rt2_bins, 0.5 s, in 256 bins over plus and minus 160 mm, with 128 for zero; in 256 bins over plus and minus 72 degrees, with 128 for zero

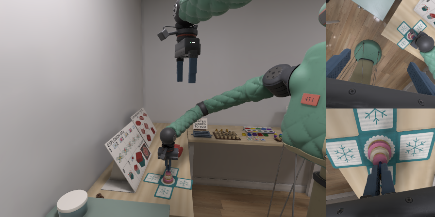R 619 -389 936, -5 -15 -99, 95 -32 0, 5. L 633 -110 1444, 0 0 -100, 0 -100 0, 110. Base. Camera 824 419 1457, -21 -96 -20, -98 21 0

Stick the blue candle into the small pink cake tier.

0 128 128 121 128 128 128 243 128 128 128 128 128 128 0 128 128 128
